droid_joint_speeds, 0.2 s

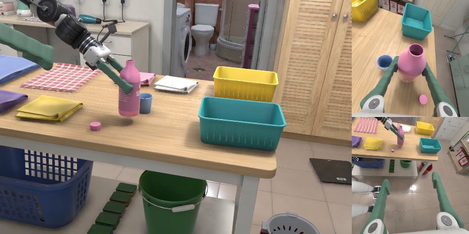R joints 124 44 -72 143 -54 -2 -85, 403 -19 1161, 17 75 -64, 95 4 30, 124. L joints 120 127 -124 136 -11 -17 -100, 383 552 946, 79 -2 -62, 5 -99 10, 61. Torso joints 439. Camera 733 -414 1302, -18 89 -41, 97 22 5

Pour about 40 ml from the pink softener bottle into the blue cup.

[0.00, 0.00, 0.00, 0.00, 0.00, 0.00, 0.00, 0.00, 0.02, -0.18, -0.02, 0.10, -0.01, -0.52, 0.77, 0.58, 0.000]
